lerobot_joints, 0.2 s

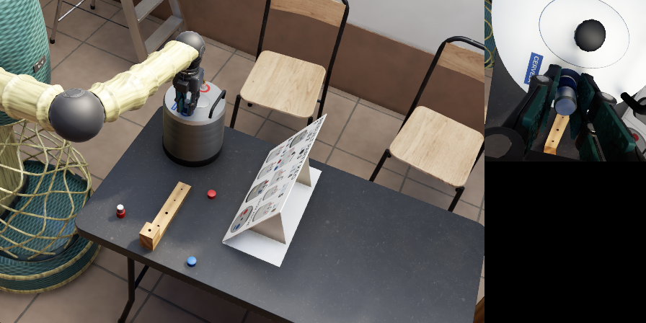R joints 108 19 73 108 104 74 -4, 633 102 249, 0 0 -100, 100 -3 0, 22. Torso joints 644. Camera 1081 -1120 1535, -13 64 -76, 94 31 10
{"j1.pos": 108.3, "j2.pos": 18.9, "j3.pos": 72.7, "j4.pos": 107.6, "j5.pos": 103.7, "j6.pos": 74.4, "j7.pos": -4.1, "grip.pos": 20, "t1.pos": 644.2}

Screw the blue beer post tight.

{"j1.pos": 109.9, "j2.pos": 18.4, "j3.pos": 71.0, "j4.pos": 107.5, "j5.pos": 104.9, "j6.pos": 73.1, "j7.pos": 20.0, "grip.pos": 0, "t1.pos": 643.4}
